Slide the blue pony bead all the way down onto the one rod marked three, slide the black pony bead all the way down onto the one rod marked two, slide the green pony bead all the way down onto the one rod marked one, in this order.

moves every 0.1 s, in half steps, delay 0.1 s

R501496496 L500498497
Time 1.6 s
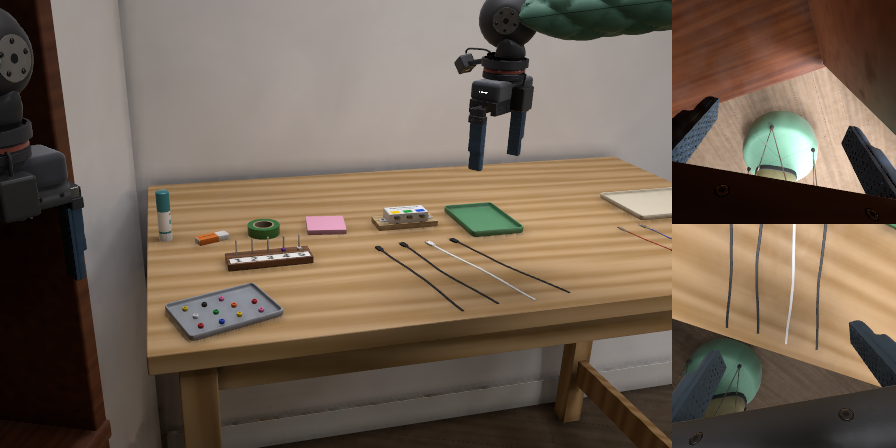C522 R560579515500600500566500575110e675505464 L423577391500600500566500575110e393537269

hold
R504496498
R506498500
R508498500500502500500
R511498500500504500500
R514498502501504501500
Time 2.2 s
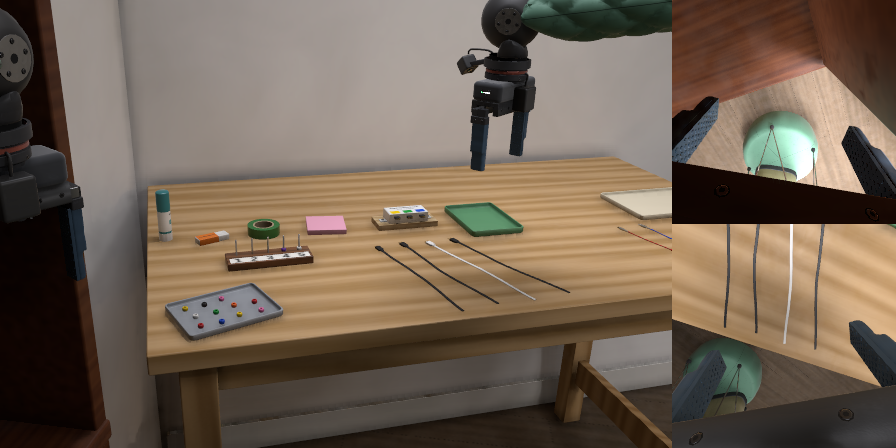C522 R561579516500600500567500575110e676506464 L423577391500600500566500575110e393537269

R517498502501504501500
R520498502499504501500
R521502503499506501500e500502500
R523504505500506500500
R524502503500506500500
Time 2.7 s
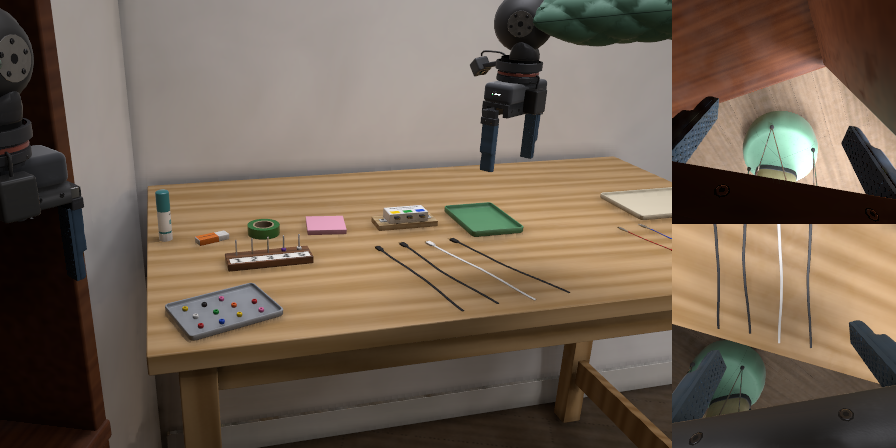C522 R566580518499600499570502571110e680510462 L423577391500600500566500575110e393537269

R526504505499506501500
R528506505499508501500
R528510505499508501500
R527510503499508501500
R526512502497508503500
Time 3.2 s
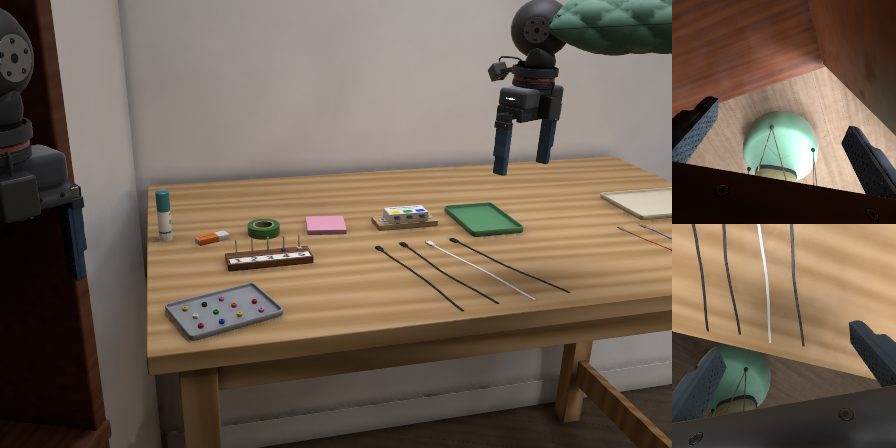C522 R572583520497600498574504567110e685516461 L423577391500600500566500575110e393537269

R526514502497508503500
R524518500499506501500
R523518499499506501500e507532504
R518520498496508502500e507544507
R515524498496508502500e505554510
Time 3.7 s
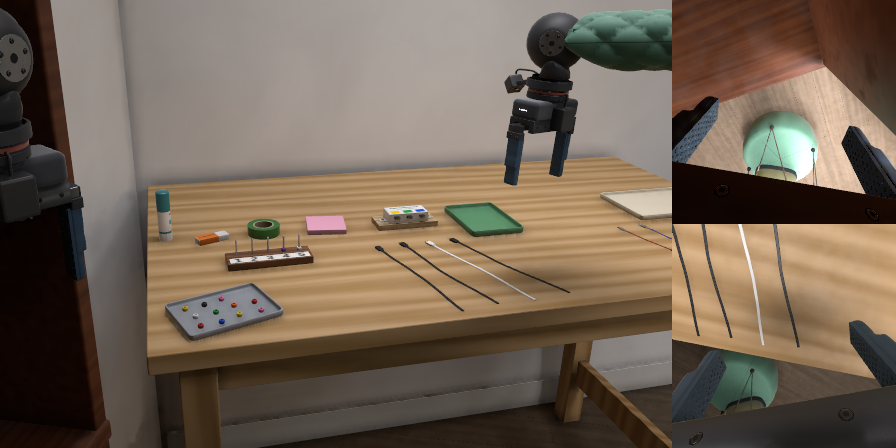C522 R578588521494600496578507562110e690524460 L423577391500600500566500575110e393537269

R511524497496506502500e505560510
R507524495497504503500e499564513
R503526494497504503500e498572514
R497528492496504502500e495584517
R491526492496504502500e489590520
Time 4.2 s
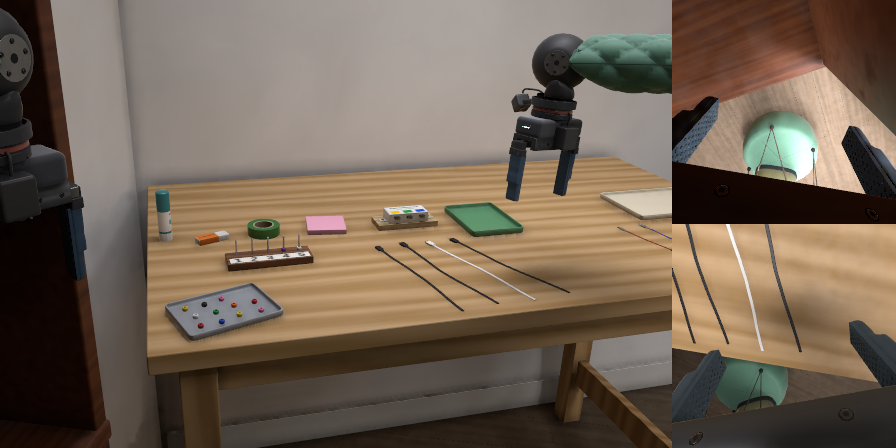C522 R579596521492599492582511557110e693534460 L423577391500600500566500575110e393537269

R486528492496502502500e485594522
R478526491496502502500e481590521
R474526490496502502500e478584521
R470522488497500503500e473578524
R467520489e470574524
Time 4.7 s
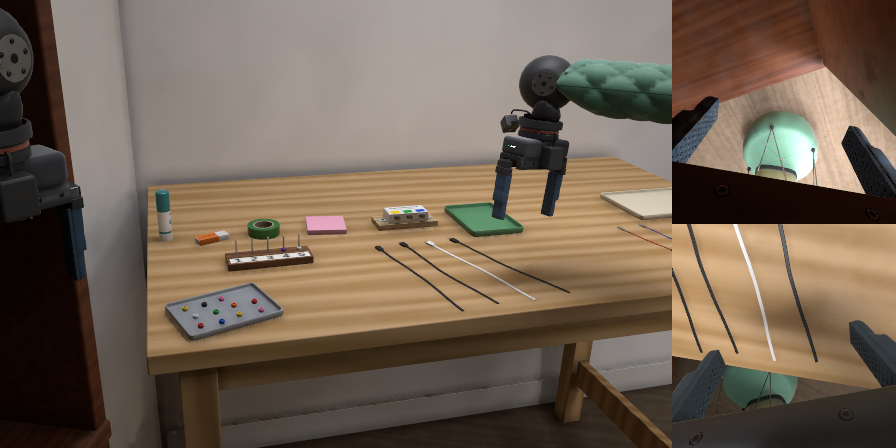C522 R574604519490599488583515554110e691549463 L423577391500600500566500575110e393537269

R461518486497498500500e461572527
R456516486497498500500e454570529
R453514486497498500500e452560529
R454512485500498500500e454548526
R450508484500496500500e451548526
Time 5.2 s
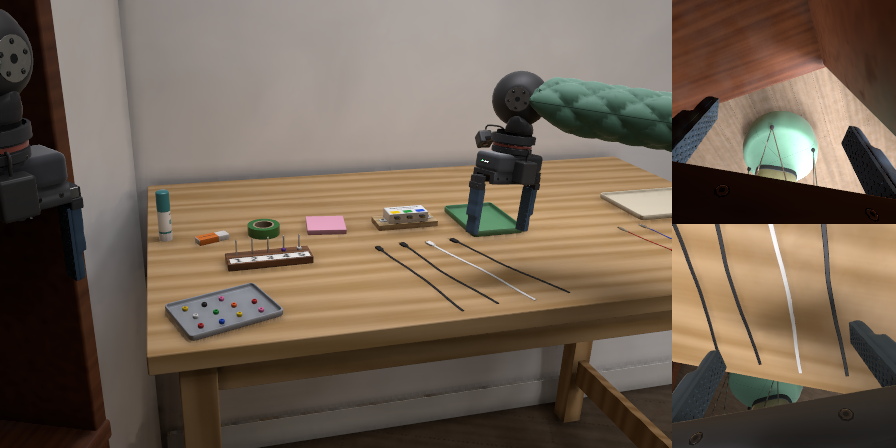C522 R562610517490598486582517555110e683563468 L423577391500600500566500575110e393537269

R447504484500496500500e447540528
R444502484500496500500e444538528
R446498485501494499500e442534528
R447496484501494499500e443528526
R446492482504494498500e440522526
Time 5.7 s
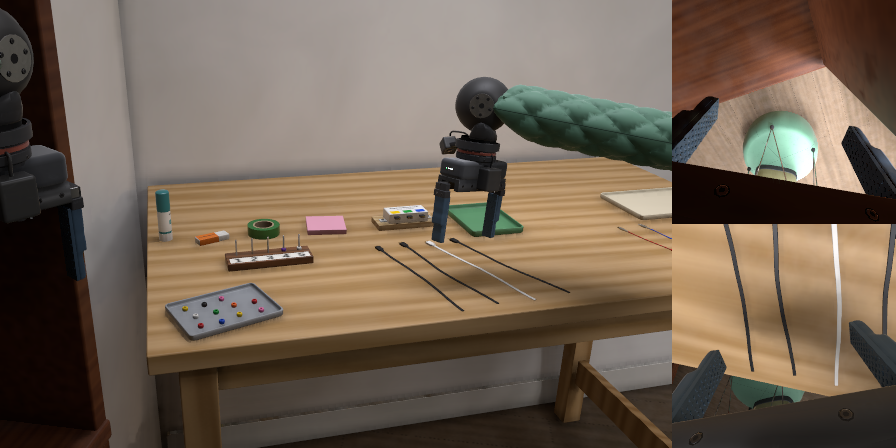C522 R548611513491599485579516559110e671570474 L423577391500600500566500575110e393537269

R446490482504496498500e442520525
R446488482504496498500e439516525
R448488482504494498500e440512524
R450486484504494498500e444506522
R454484485506496497500e441500522
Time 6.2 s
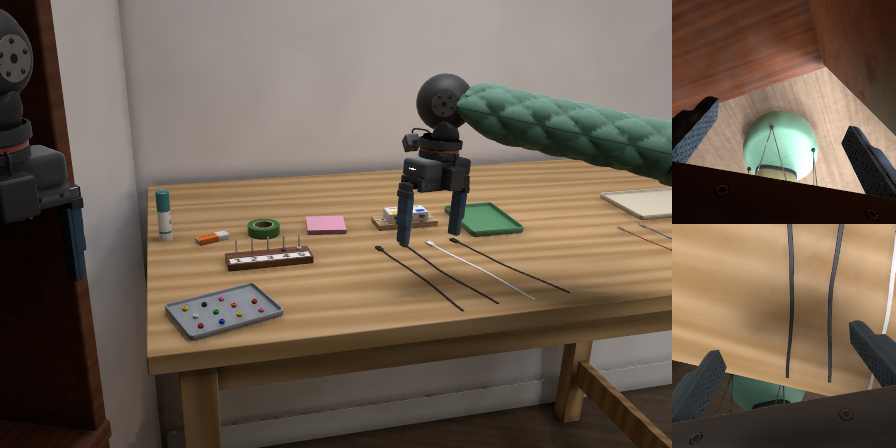C522 R533609509494599488576512563110e658573480 L423577391500600500566500575110e393537269

R455482483506496497500e443500521
R458480483506496497500e444498519
R460482485504494498500e450500516
R463480487504496498500e451500515
R466480487506496497500e451496515
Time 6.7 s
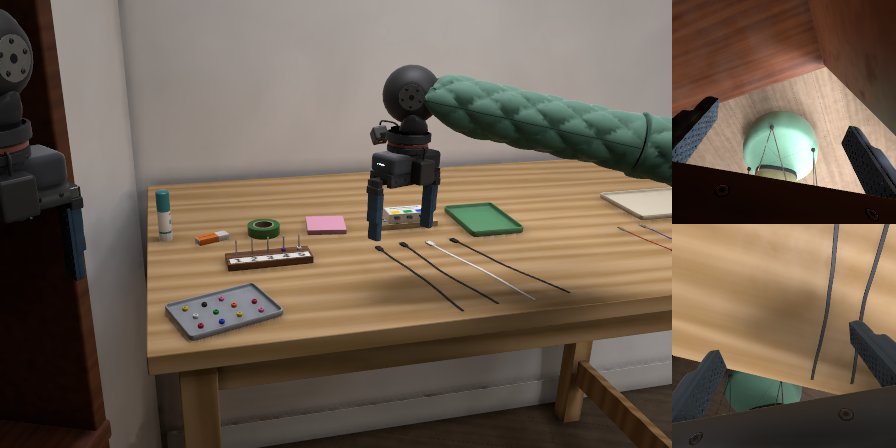C522 R521605505497600493574507567110e647571485 L423577391500600500566500575110e393537269

R471482487506496497500e455494513
R471482487506496500500e457496512
R475484488504498498500e461496510
R478484491504498498500e465496508
R481484491504498498500e469498507
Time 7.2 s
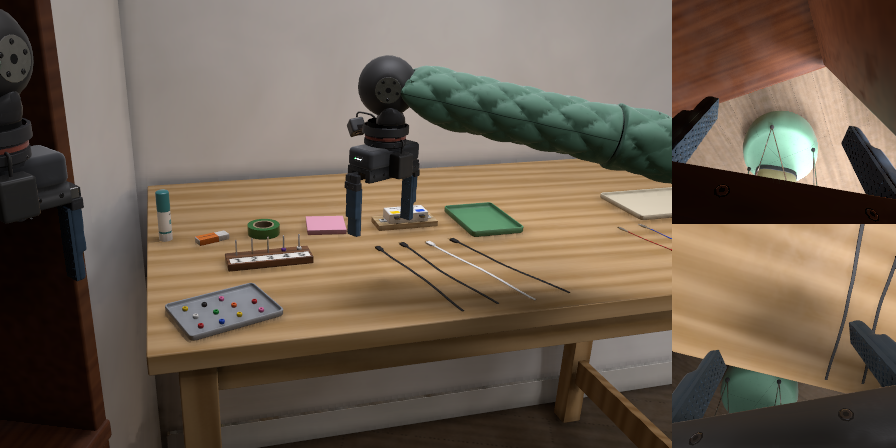C522 R514602503499600497572503569110e639569487 L423577391500600500566500575110e393537269

R484488491e472496507
R487490493503498500500
R491490495
R494492495503500500500
hold
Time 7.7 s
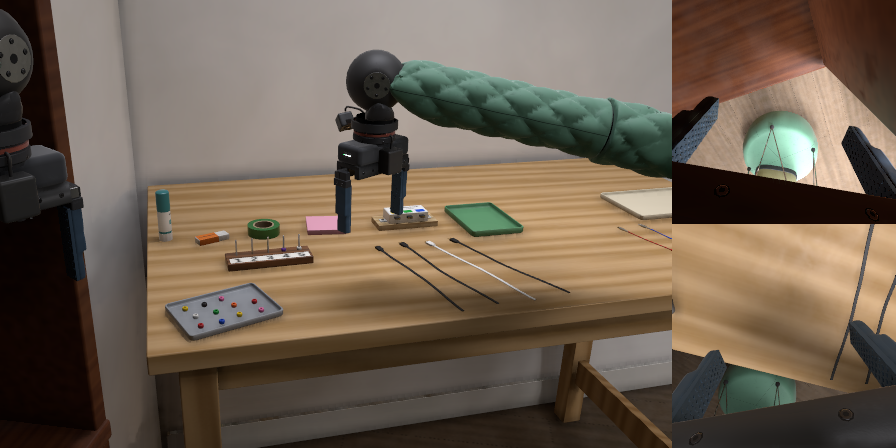C522 R510600502500600499571501570110e634567488 L423577391500600500566500575110e393537269

R498496496
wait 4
R500494497
R501492496
hold
hold
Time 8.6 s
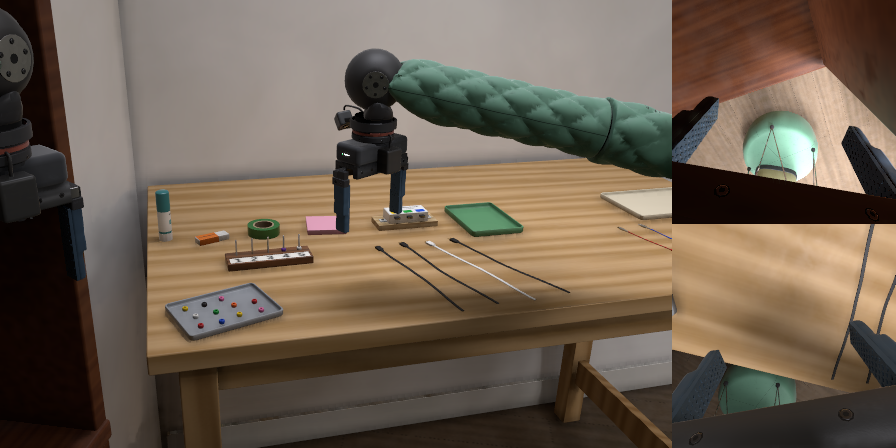C522 R510599501500600500571500570110e634567488 L423577391500600500566500575110e393537269

R500496497
hold
R498496496500500500460
R490498490500500500460
R478502485500500500460
R456508473500500500460
R435512462500500500460
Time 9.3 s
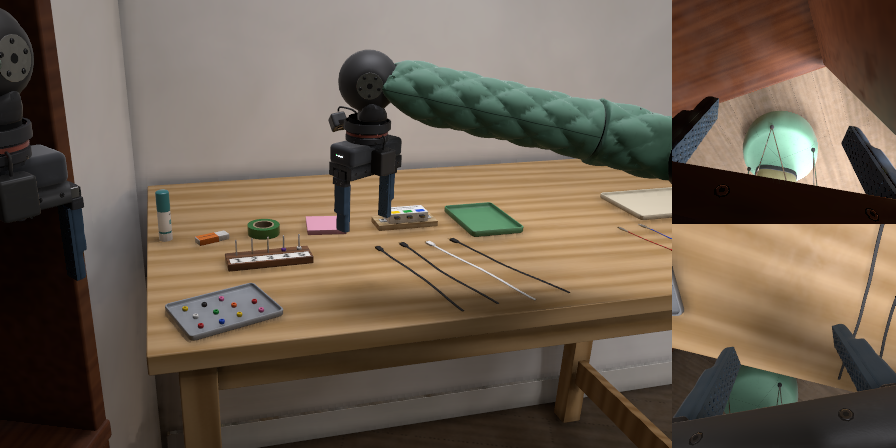C522 R506600499500600500571500570072e632568489 L423577391500600500566500575110e393537269

R419516452500500500460e410514509
R413518447500500500473
R410518444
R409520446
R410522447
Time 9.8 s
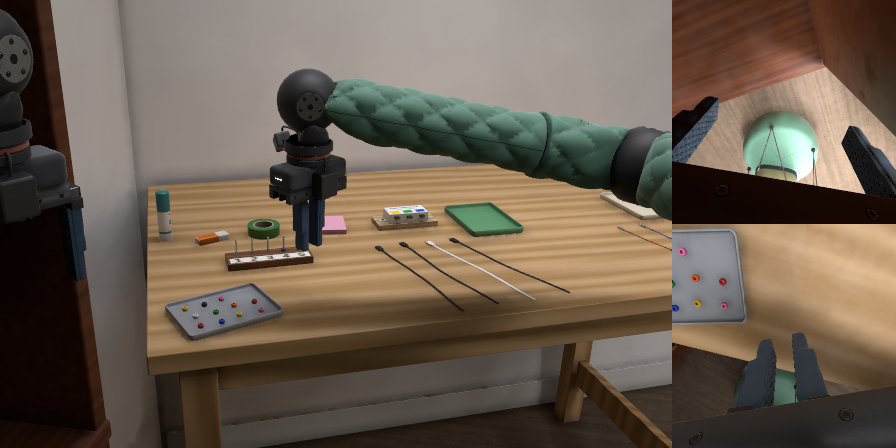C522 R484605486500600499571500570016e611572491 L423577391500600500566500575110e393537269

R413526447
R414532448e405520488
R425536455 L501496499
R439536463
R456538473
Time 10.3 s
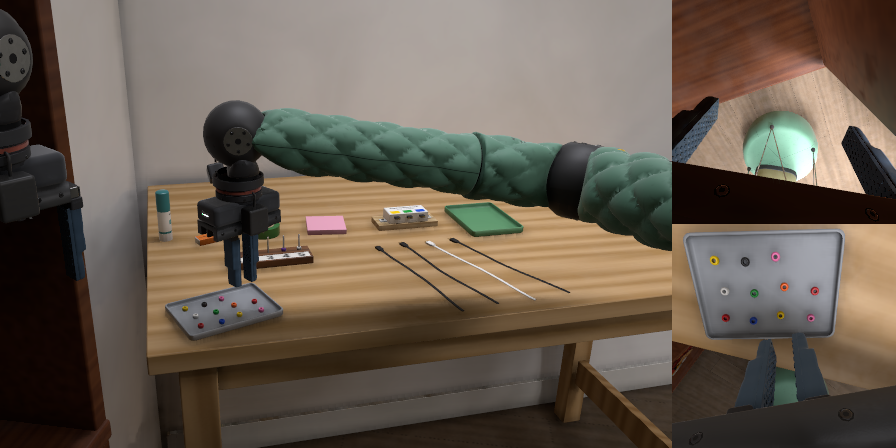C522 R461615474500600499571500570016e588577488 L423577391500600500566500575110e393537270

R472530483
R484522488
R493512493
R496508496
hold
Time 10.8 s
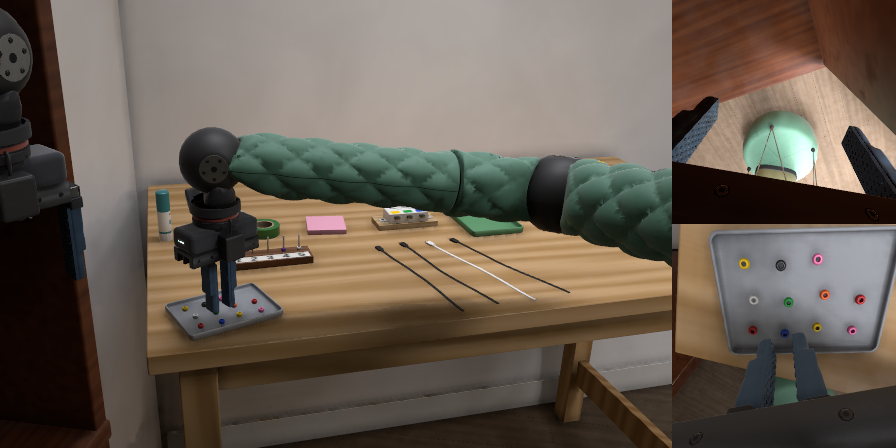C522 R455622470500600500571500570016e580581486 L423577391500600500566500575110e393537269

L501498499
R501496499
hold
R500498497
R501506499
R503516500
R504522501
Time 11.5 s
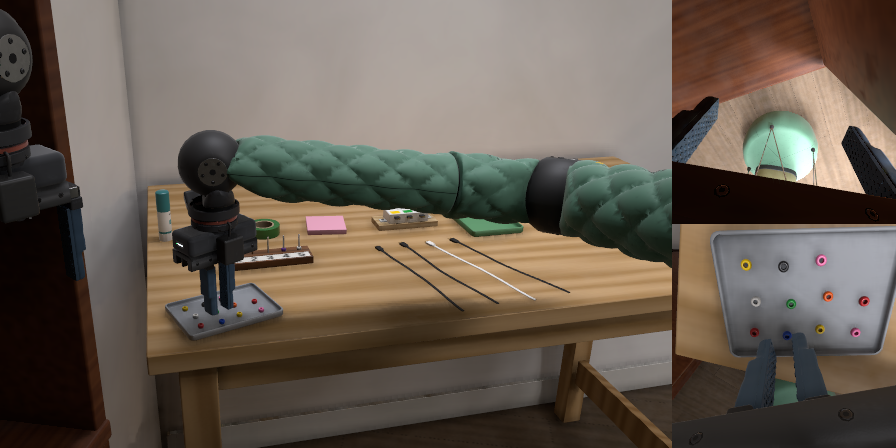C522 R455623470500600500571500570016e580582486 L423577391500600500566500575110e393537269

R503520500
R501514499
R501508499
hold
hold
